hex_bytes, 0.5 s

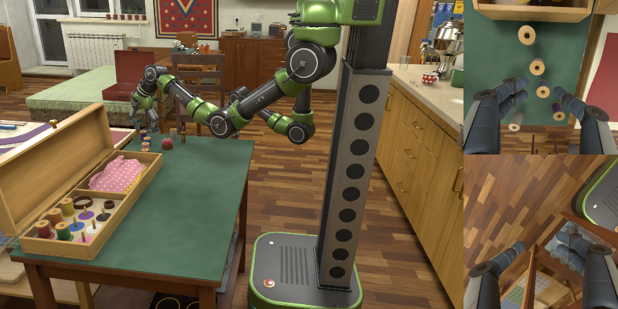R 2 662 1685, 0 100 0, 56 1 -83, 50, tips 0 -34 146, 12 32 147, -12 33 147. L -354 507 1355, 0 100 -1, -98 0 20, 39, tips 0 28 145, 12 -27 146, -12 -28 146. Base. Camera 1371, 1 42 91, 100 -1 0

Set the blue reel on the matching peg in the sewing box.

8008008008008008009A88008008008008008008008008006BF8588DD80A7F9825B04800800800800800800800800800800800800
